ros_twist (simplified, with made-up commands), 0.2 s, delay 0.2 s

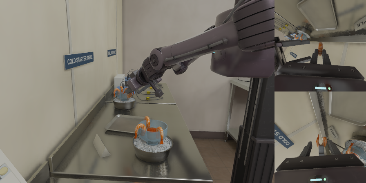R 512 21 243, 75 35 -56, -64 15 -76, 58. L 532 68 235, 48 -67 -57, 65 70 -28, 15. Base. Camera 453 862 435, 6 -97 -25, -100 -6 2

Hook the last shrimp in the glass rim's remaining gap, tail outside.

right_twist: {linear: {x: -0.077, y: -0.081, z: -0.066}, angular: {x: -0.34, y: -0.08, z: 0.27}}
right_gripper: {position: 0.070}
left_twist: {linear: {x: -0.049, y: 0.029, z: -0.011}, angular: {x: 0.27, y: -0.12, z: -0.66}}
left_gripper: {position: 0.014}
cmd_vel: {linear: {x: 0.000, y: 0.000}, angular: {z: 0.00}}
